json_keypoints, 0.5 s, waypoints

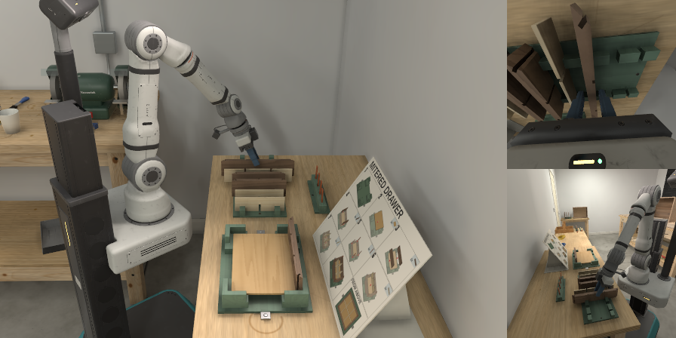R 449 -76 909, 33 -25 -91, 61 80 0, 27. Camera -509 -1266 1717, 55 68 -48, 78 -62 1
{"arm": {"points": [410.0, -46.3, 1018.7, 435.1, -94.8, 909.2, 463.7, -57.3, 909.3]}}

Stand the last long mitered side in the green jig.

{"arm": {"points": [416.7, -51.4, 1000.6, 441.9, -99.9, 891.2, 470.5, -62.3, 891.3]}}
